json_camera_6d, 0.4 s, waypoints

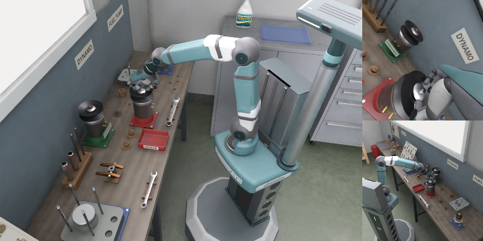R -186 -143 1324, 5 55 83, -99 -10 13, 29, tips 16 17 107, 16 77 107, 6 44 74. Base. Camera 986, 1 -73 -68
{"arm": {"position": [-0.186, -0.143, 1.324], "rotation": [-0.154, 0.826, -0.542, -0.987, -0.101, 0.127], "gripper": 0.029, "thumb": [0.016, 0.017, 0.107], "index": [0.016, 0.077, 0.107], "middle": [0.006, 0.044, 0.074]}, "base": [0.000, 0.000, 0.000]}

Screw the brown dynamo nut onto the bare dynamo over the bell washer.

{"arm": {"position": [-0.184, -0.170, 1.317], "rotation": [-0.239, 0.800, -0.550, -0.971, -0.191, 0.145], "gripper": 0.023, "thumb": [0.017, 0.023, 0.106], "index": [0.017, 0.072, 0.107], "middle": [0.006, 0.044, 0.074]}, "base": [0.000, 0.000, 0.000]}
